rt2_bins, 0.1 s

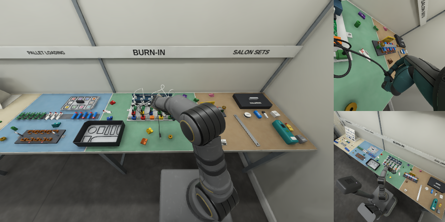R 453 90 133, -14 -14 -98, 48 -88 5, 1, tips 15 29 90, 15 47 92, 6 38 52. Base. Head 0 48. Camera 18 159 698, 67 0 -74, 0 -100 0

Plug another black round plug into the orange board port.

0 124 122 114 131 127 117 255 128 128 128 128 128 128 128 128 128 128 128 128 128 128
